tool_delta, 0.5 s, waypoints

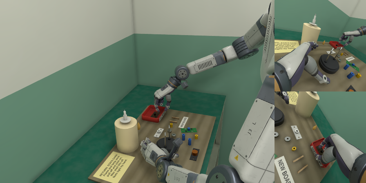R 93 628 1087, -3 100 0, -99 -3 -17, 14, tips 15 27 124, 15 67 125, 6 44 74, -10 40 66, -22 39 59. L 63 647 797, 37 50 78, 83 20 -52, 96, tips 15 24 116, 21 -118 116, 5 -119 118, -12 -119 114, -28 -115 94. Base. Camera 696, -3 43 90, 100 6 0

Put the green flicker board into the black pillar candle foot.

R571450503501500545499t500500500i499500500m500500500r500500499l500500500 L499500500t500500500i500500500m500500500r500500499l500500500 B500500500
